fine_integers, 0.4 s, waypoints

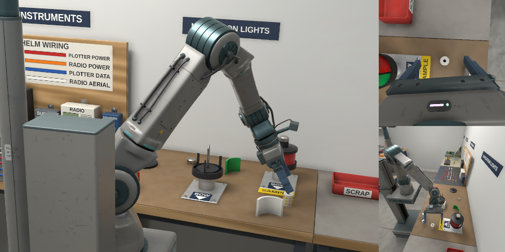R 439 -395 73, 3 -50 -86, -100 -6 0, 110. Camera -878 -347 601, 94 18 -28, 20 -98 4
43862,-39492,7349,19860,-18733,5356,11000

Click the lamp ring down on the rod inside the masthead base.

43396,-40513,4510,19854,-18741,5353,7580
